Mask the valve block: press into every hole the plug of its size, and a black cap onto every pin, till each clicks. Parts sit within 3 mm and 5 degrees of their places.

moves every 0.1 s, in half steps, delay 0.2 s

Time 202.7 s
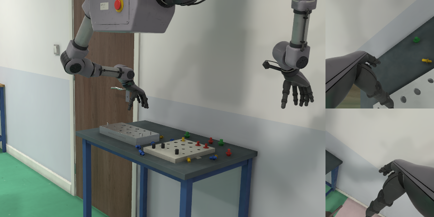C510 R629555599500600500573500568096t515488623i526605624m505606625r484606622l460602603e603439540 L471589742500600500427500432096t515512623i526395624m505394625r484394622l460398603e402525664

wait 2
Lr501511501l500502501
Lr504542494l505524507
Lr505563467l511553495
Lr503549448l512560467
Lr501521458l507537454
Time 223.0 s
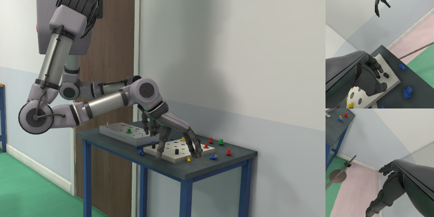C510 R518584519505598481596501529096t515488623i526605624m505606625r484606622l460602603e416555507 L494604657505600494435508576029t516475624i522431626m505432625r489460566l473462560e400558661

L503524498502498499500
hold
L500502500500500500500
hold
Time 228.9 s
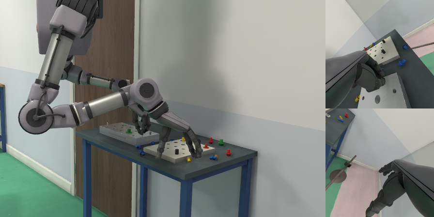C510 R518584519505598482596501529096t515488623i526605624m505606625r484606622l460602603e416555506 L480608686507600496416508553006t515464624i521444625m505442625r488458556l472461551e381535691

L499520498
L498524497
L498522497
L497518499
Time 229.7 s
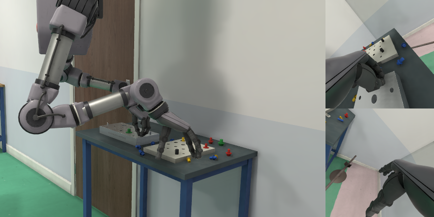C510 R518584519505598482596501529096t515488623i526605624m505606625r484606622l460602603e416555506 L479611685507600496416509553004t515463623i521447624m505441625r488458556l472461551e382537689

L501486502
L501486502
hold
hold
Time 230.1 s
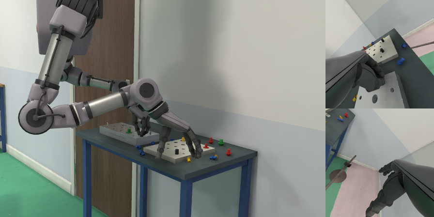C510 R518584519505598482596501529096t515488623i526605624m505606625r484606622l460602603e416556506 L479610685507600496415508553004t515463624i521446624m505441626r488458556l472461551e382536690

Lt502487496i500506498m500508497
L503490501t500501500i500501500m500501500
L503492501i500499500m500499500
L501494502
Lt500499499i500499499m500499499
L501492502t500500499m500499499
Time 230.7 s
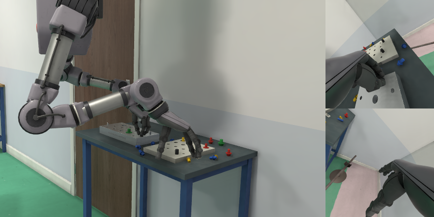C510 R518584519505598482596501529096t515488623i526605624m505606625r484606622l460602603e416555506 L479609685507600496416508553009t515466624i521444625m505439626r488458556l472461551e382536690

L507476496500502500500t500504499i500496499m500496499r500500501
L516462485500504500500t500508500i501489500m500493500r500502505l500501504
L540468455500510500500t500510500i501489501r500501505
L564484429498518501500t500506501r500501505l500501505
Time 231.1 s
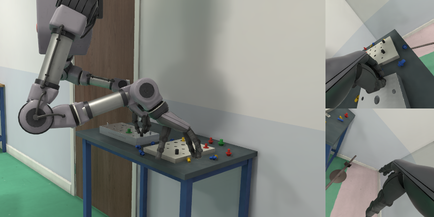C510 R518584519505598482596501529096t515488623i526605624m505606625r484606622l460602603e416555506 L480606685507600496416508554014t515468623i521442624m505436625r488458556l472461551e382534692

L584494408500522500500t500502501r500501506l500501505
L587498406500524500500
L581506411500522500500t500499500
L569512423500520500500r500500501l500500501
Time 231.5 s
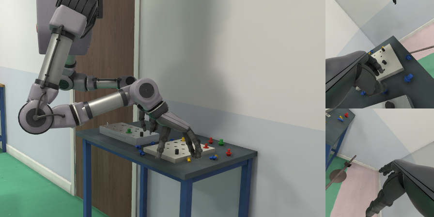C510 R518584519505598481596501529096t515488623i526605624m505606625r484606622l460602603e416556507 L494603670507600495423509564029t515476624i522432625m505431626r489460564l473462558e398554670

L548526448500514500500
L523534476
L506528494
L499510498500500500500
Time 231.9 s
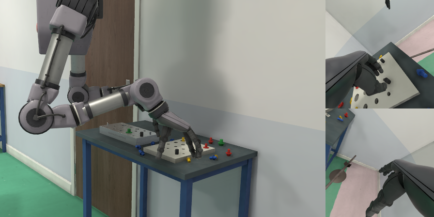C510 R518584519505598481596501529096t515488623i526605624m505606625r484606622l460602603e416555507 L506607656506600494432509573028t515475624i522432625m505431626r489460566l473462559e413561654

L500500500
hold
hold
hold
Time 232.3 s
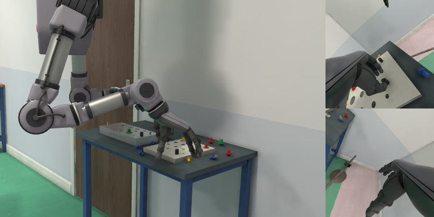C510 R518584519505598482596501529096t515488623i526605624m505606625r484606622l460602603e416555506 L506609656506600494432509573028t515475624i522432625m505431626r489460566l473462559e413561654

hold
L500512500
L498524501
L498530501
L501524502
L501514502
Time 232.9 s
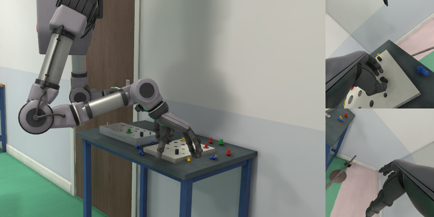C510 R518584519505598482596501529096t515488623i526605624m505606625r484606622l460602603e416555506 L506613656506600494432509573028t515475624i522432625m505431626r489460566l473462559e413561653

L500506500
hold
hold
Lt500499500i500501500m500502499
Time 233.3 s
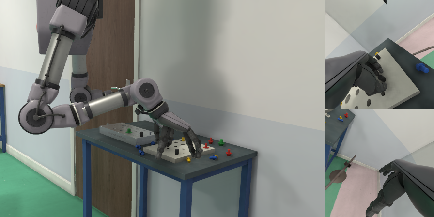C510 R518584519505598482596501529096t515488623i526605624m505606625r484606622l460602603e416555506 L506615656506600494432509573028t515475624i522432625m505431626r489460566l473462559e413561653

Lt500495500i500504500m500506499
Lm500505500
Lt500496500i500504500m500504500
Lt500496500i500504500m500504500
Lt500496500i500504500m500505500
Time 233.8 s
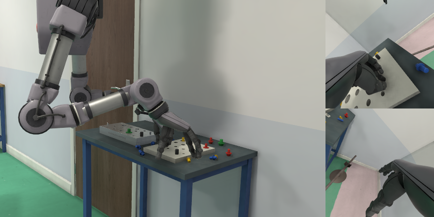C510 R518584519505598482596501529096t515488623i526605624m505606625r484606622l460602603e416555506 L506615656506600494432509573019t515471624i522436625m505436625r489460566l473462559e413561653

Lt500496500i500504500m500504500
Lt500496500i500504500m500505500
Lt500501500i500504500m500501500
Lt500495499i500502500m500502499
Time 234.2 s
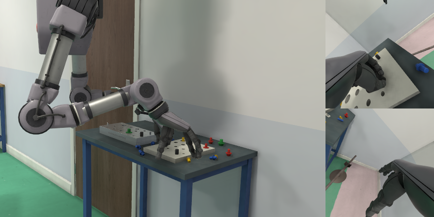C510 R518584519505598482596501529096t515488623i526605624m505606625r484606622l460602603e416555506 L506615656506600494432509573011t515467625i522440625m505441625r489460566l473462559e413561653

Lt502484495i500506498m500506497r500500498l500500498
Lt503474490i499510496m500511495r500500497
L499496503t502481493i499508497m500509496r500500497l500500497
L496480509500496500500t502482493i499510496m500510495r500500497
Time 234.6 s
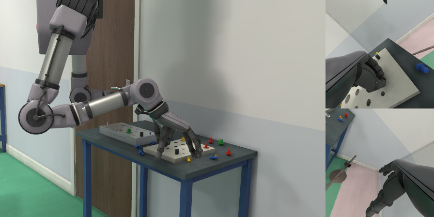C510 R518584519505598482596501529096t515488623i526605624m505606625r484606622l460602603e416555506 L506615656506600494432509573008t515465624i521442625m505442625r489460565l473462558e413561653

L491462523500492500500t502482493i499511496m500511495r500500497l500500498
L476460556500480500500t502481493r500500497l500500498
L463468588500466500500r500499497l500500498
L452476611500458500500t502478492i499511496m500511495r500499497l500499498
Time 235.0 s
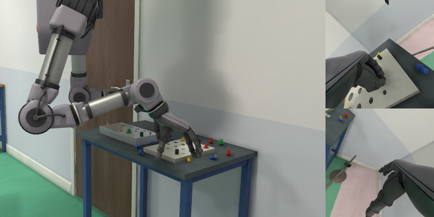C510 R518584519505598482596501529096t515488623i526605624m505606625r484606622l460602603e416555506 L505610659506600494429509570006t515464624i521442625m505443625r489460561l473462555e409560659

L451478617500456500500t503476490i499513495m500512494l500499498
L455480612500458500500t503474488i499514494m500513493r500499498l500499498
L459484600500462500500m500514493l500499498
L468494573499472498500t504475489r500499499
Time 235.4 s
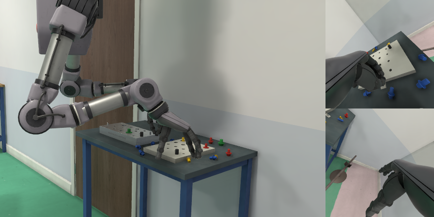C510 R518584519505598482596501529096t515488623i526605624m505606625r484606622l460602603e416555506 L496605682507600496412508546006t515464624i521442625m505443625r488459557l473461553e392547682

L480504546502482499500r500499499l500499499
L491508523502490499500
hold
hold
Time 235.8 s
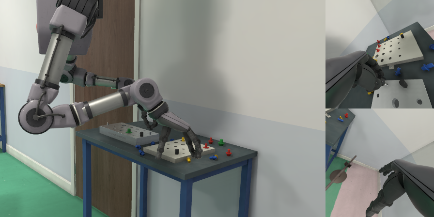C510 R518584519505598482596501529096t515488623i526605624m505606625r484606622l460602603e416555506 L490604695508600497405509530006t515464624i521442625m505443625r488458556l472460551e386538691

hold
hold
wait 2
L499506498
L498512497
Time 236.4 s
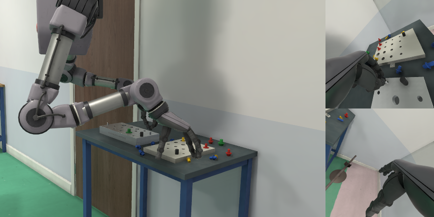C510 R518584519505598482596501529096t515488623i526605624m505606625r484606622l460602603e416555506 L490604696508600498405509529006t515464624i521442625m505443625r488457555l472460551e386538690

L498512497
L499510498
L500510500
L500512500
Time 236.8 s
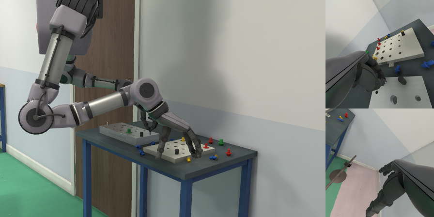C510 R518584519505598482596501529096t515488623i526605624m505606625r484606622l460602603e416555506 L490606695509600498405509529006t515464624i521442625m505443625r488457555l472460551e387540689

L500510500
hold
hold
hold
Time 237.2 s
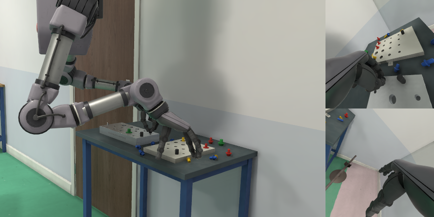C510 R518584519505598482596501529096t515488623i526605624m505606625r484606622l460602603e416555506 L490608695508600498405509529006t515464624i521442625m505443625r488457555l472460551e387541687

L500510500
L499520498
L498524497
L498522497
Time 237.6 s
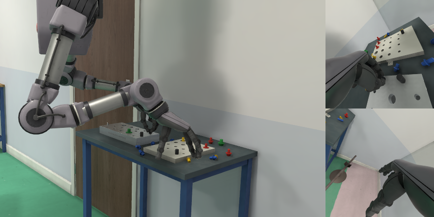C510 R518584519505598482596501529096t515488623i526605624m505606625r484606622l460602603e416555506 L490610695509600498405509529006t515464624i521442625m505443625r488457555l472460551e388542686

hold
Lt503473488i499512495m500512494
L496510498
L496502498
L499494498
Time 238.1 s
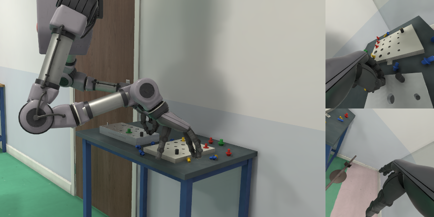C510 R518584520505598482596501529096t515488623i526605624m505606625r484606622l460602603e416555506 L490611696509600498405509529006t515464624i521443624m505443624r488457555l472460551e388543685

L499490498
L499490498
Lt504474489i499513495m500514493
L502490499
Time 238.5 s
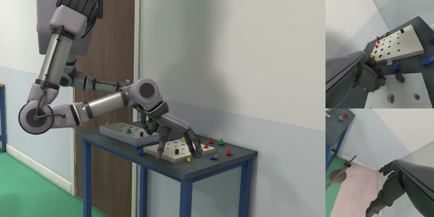C510 R518584519505598482596501529096t515488623i526605624m505606625r484606622l460602603e416556506 L490610695508600498405509529006t514463624i521443625m505442625r488457555l472460551e388542686

hold
Lt503480492i499510496m500511494
L502492499t501493498i500504499m500504498
L502494499t500501500i500499500m500499500
L500496500
Li500499500m500499500
Lt500500499i500499500
L502492499t500502499i500497499m500498499
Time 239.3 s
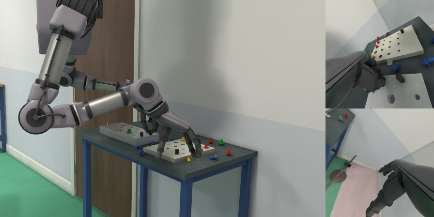C510 R518584519505598482596501529096t515488623i526605624m505606625r484606622l460602603e416555506 L490610695508600498405509529010t514466624i522440625m505440626r488457555l472460551e388542686

L508474497t500506500i501493500m500493499r500501503l500501502
L523460495500496500500t501508500m500493499r500502506l501502505
L563468491501488502500t501505500i500497500r500502508l501502505
L602484482499482503500t501502500i500499500m500499500l500501505
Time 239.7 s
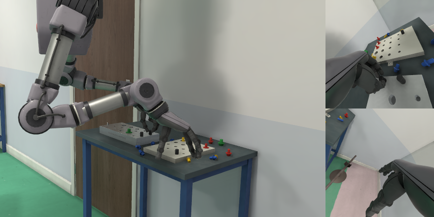C510 R518584519505598482596501529096t515488623i526605624m505606625r484606622l460602603e416555506 L492605695509600498404509528022t514471624i522434625m505434625r488459558l473461553e388541688

L629494475499478503500r500500504l500500504
L635498473502476503500t500499501
L627506476502476503500r500500502
L609516478502480503500
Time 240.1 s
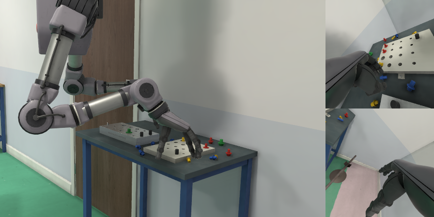C510 R518584519505598481596501529096t515488623i526605624m505606625r484606622l460602603e416555507 L512603692507600499402507516025t515474624i522433625m505433625r489460565l473462559e412556671

L573530484501486502500
L532540491
L506534498
hold
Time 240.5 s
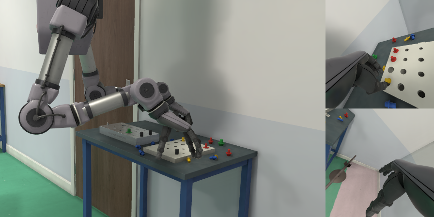C510 R518584519505598481596501529096t515488623i526605624m505606625r484606622l460602603e416555506 L531607688505600499400505504024t515473625i522433625m505433625r489460566l473462559e430559660

hold
hold
hold
hold
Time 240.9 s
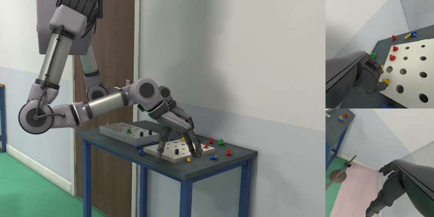C510 R518584519505598482596501529096t515488623i526605624m505606625r484606622l460602603e416555506 L531610688505600500400505504024t515473625i522433625m505433625r489460566l473462559e430559659

hold
L500512500
L498524501
L499528498
L499526498
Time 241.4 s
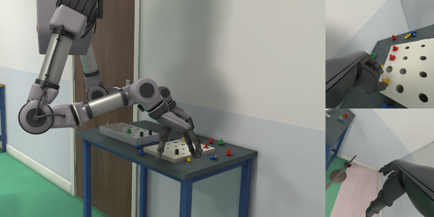C510 R518584519505598482596501529096t515488623i526605624m505606625r484606622l460602603e416555506 L531611688505600500400505504024t515473625i522433625m505433625r489460566l473462559e431559659

L500514500
hold
L500500500
hold
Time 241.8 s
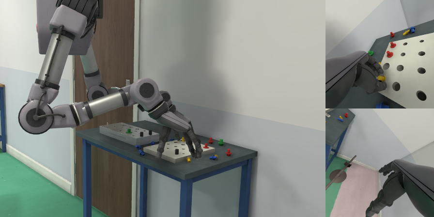C510 R518584519505598482596501529096t515488623i526605624m505606625r484606622l460602603e416555506 L531615688505600500400505504024t515473625i522433625m505433625r489460566l473462559e431559658

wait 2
Lt500496499i500503500m500502500
Lt500494499i500504500m500504500
Lt500495500i500504500
Li500504500m500504500
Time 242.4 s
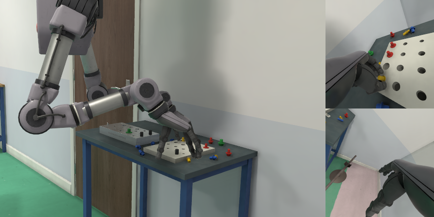C510 R518584519505598482596501529096t515488623i526605624m505606625r484606622l460602603e416555506 L531616688506600500400506504019t515470624i522436625m505435625r489460566l473462559e431559658

Lt500497500i500504500m500504500
Lt500496500i500504500m500504500
Lt500496500i500504500m500504500
Lt500496500i500505500m500504500
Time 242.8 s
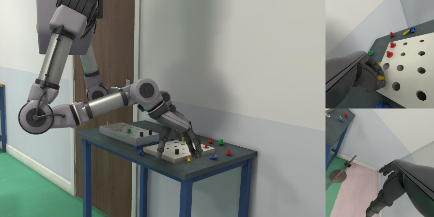C510 R518584519505598482596501529096t515488623i526605624m505606625r484606622l460602603e416555506 L531616688506600500400506504010t515465624i522441625m505440625r489460566l473462559e431559658

Li500505500m500504500
Lt500499500i500501500m500501500
Lt501491497i500503498m500503498r500500499l500500499
Lt502484494i500506497m500506496r500500497l500500497
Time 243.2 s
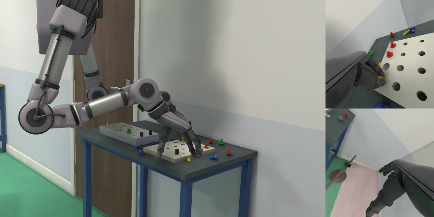C510 R518584519505598482596501529096t515488623i526605624m505606625r484606622l460602603e416555506 L531615688506600500400506504006t515464625i521444626m505442626r489460566l473462559e431559658

Lt502479491i499509496m500509495
Lt502481493r500500497l500500498
L497488502500498500500i499510496r500500497l500500498
L490464506t502483493m500509496l500500498
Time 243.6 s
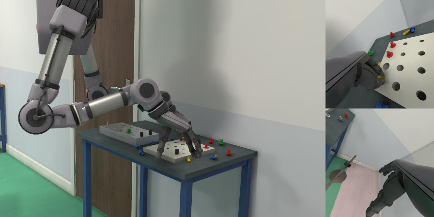C510 R518584519505598482596501529096t515488623i526605624m505606625r484606622l460602603e416555506 L531616688505600500400505504002t515461624i521444625m505443625r489460563l473462556e431559658

L464454518500494500500r500500497l500500498
L429460534500486500500
L396472545499482503500r500499497l500499498
L381482552498480501500
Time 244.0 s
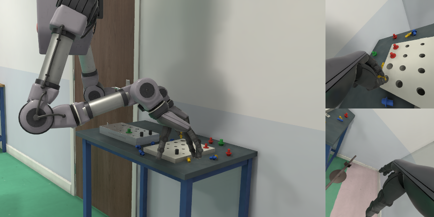C510 R518584519505598482596501529096t515488623i526605624m505606625r484606622l460602603e416555506 L524608691506600500400506498002t515461624i521444625m505443625r489460559l473462554e421559662

L381486555500478500500
L385490550500478500500t501483493r500499498l500499498
L407494540500482500500
L435504528500488500500
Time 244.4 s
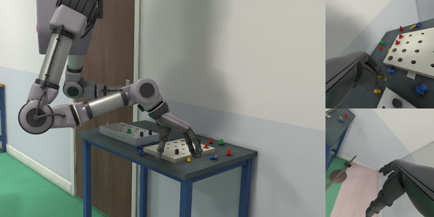C510 R518584519505598482596501529096t515488623i526605624m505606625r484606622l460602603e416555506 L500604702505600501402505483002t515461624i521444625m505443625r488458557l473461552e395551676

L465510515498494501500
L485508507
hold
L500500500
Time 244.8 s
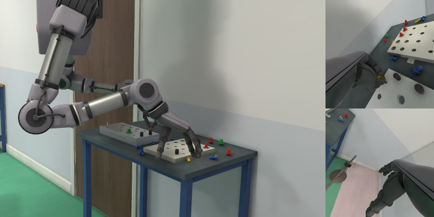C510 R518584519505598482596501529096t515488623i526605624m505606625r484606622l460602603e416555506 L490605706505600501403505478002t515461624i521444625m505443625r488458556l472460551e386544682

hold
hold
hold
hold
L497506499
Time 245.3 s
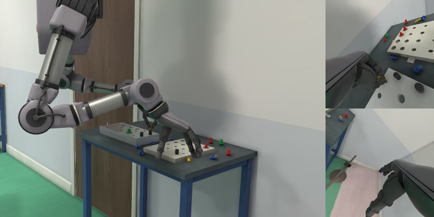C510 R518584519505598482596501529096t515488623i526605624m505606625r484606622l460602603e416555506 L490605706505600501403505478002t515461624i521444625m505443625r488458556l472460551e386544682

L497510499
L497512499
L500510500
L501510502
L500510500
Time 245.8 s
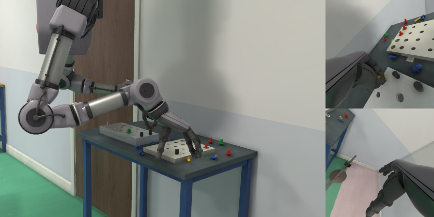C510 R518584519505598482596501529096t515488623i526605624m505606625r484606622l460602603e416555506 L490607706505600501403505478002t515461624i521444625m505443625r488458556l472460551e386545680

L500508500
hold
hold
hold
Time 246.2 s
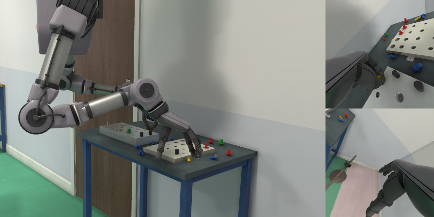C510 R518584520505598482596501529096t515488623i526605624m505606625r484606622l460602603e416555506 L490608706505600501403505478002t515461624i521444625m505443625r488458556l472460551e387546680

L499494498
L499482498
L499482498
hold
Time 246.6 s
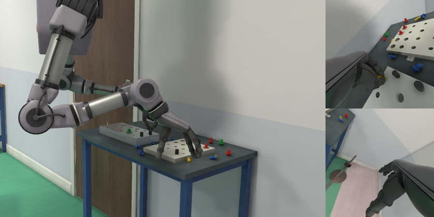C510 R518584519505598482596501529096t515488623i526605624m505606625r484606622l460602603e416555506 L490607706505600501403505478002t515461624i521444625m505443625r488458556l472460551e386545681

hold
hold
hold
hold
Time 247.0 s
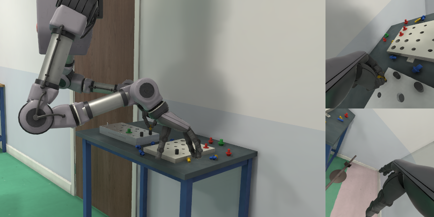C510 R518584519505598482596501529096t515488623i526605624m505606625r484606622l460602603e416555506 L490605706505600501403505478002t515461624i521444625m505443625r488458556l472460551e386544682

hold
L502502499507500500500
L501504497515500502500
L501506494518500503500
L501506494517500504500
